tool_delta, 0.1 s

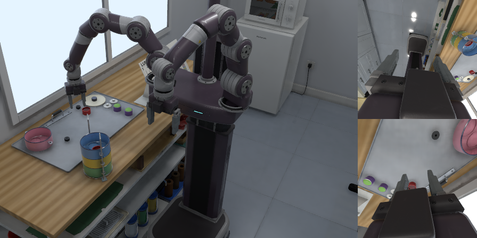R -467 1016 1593, 1 100 -1, -93 0 -38, 52. L -26 787 1114, 0 100 0, -86 0 51, 94. Base. Camera 1174, 2 56 83, 100 -4 0

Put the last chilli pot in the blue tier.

R446477527500499501500 L500500500
